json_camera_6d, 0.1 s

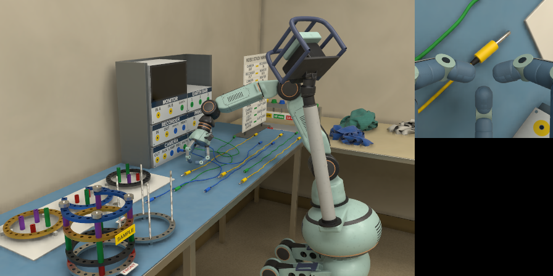R -68 107 1652, -33 92 -22, -94 -32 7, 20, tips 0 -18 132, 16 9 132, -16 9 132. Base. Camera 606, 0 -96 -28
{"arm": {"position": [-0.068, 0.107, 1.652], "rotation": [0.013, -0.233, -0.972, -0.944, -0.324, 0.065], "gripper": 0.020, "thumb": [0.000, -0.018, 0.132], "index": [0.016, 0.009, 0.132], "middle": [-0.016, 0.009, 0.132]}, "base": [0.000, 0.000, 0.000]}

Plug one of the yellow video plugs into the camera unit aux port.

{"arm": {"position": [-0.068, 0.116, 1.651], "rotation": [0.004, -0.244, -0.970, -0.943, -0.324, 0.078], "gripper": 0.020, "thumb": [0.000, -0.017, 0.132], "index": [0.015, 0.009, 0.132], "middle": [-0.016, 0.009, 0.132]}, "base": [0.000, 0.000, 0.000]}
